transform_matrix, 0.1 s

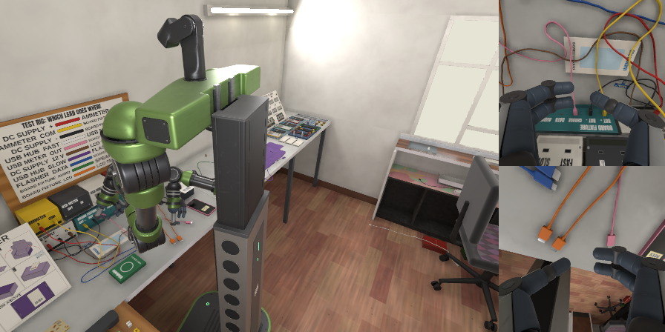R 252 -125 876, -6 -10 -99, 23 -97 8, 30, tips 0 -24 129, 12 23 131, -12 23 130. L 519 6 926, 13 -7 -99, 35 94 -2, 21, tips 0 20 129, 12 -19 131, -12 -18 131. Base. Camera -372 690 1757, 28 -82 -50, -94 -33 2
right matrix: 0.972 0.226 -0.062 0.252 0.220 -0.971 -0.096 -0.125 -0.082 0.079 -0.993 0.876; gripper: 0.030; thumb: 0.000 -0.024 0.129; index: 0.012 0.023 0.131; middle: -0.012 0.023 0.130
left matrix: -0.928 0.348 0.132 0.519 0.342 0.937 -0.068 0.006 -0.147 -0.018 -0.989 0.926; gripper: 0.021; thumb: 0.000 0.020 0.129; index: 0.012 -0.019 0.131; middle: -0.012 -0.018 0.131
base: 0.000 0.000 0.000

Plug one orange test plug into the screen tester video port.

right matrix: 0.994 -0.058 -0.096 0.242 -0.063 -0.997 -0.049 -0.105 -0.093 0.055 -0.994 0.871; gripper: 0.029
left matrix: -0.928 0.348 0.133 0.519 0.342 0.937 -0.068 0.006 -0.148 -0.018 -0.989 0.926; thumb: 0.000 0.020 0.130; index: 0.012 -0.019 0.130
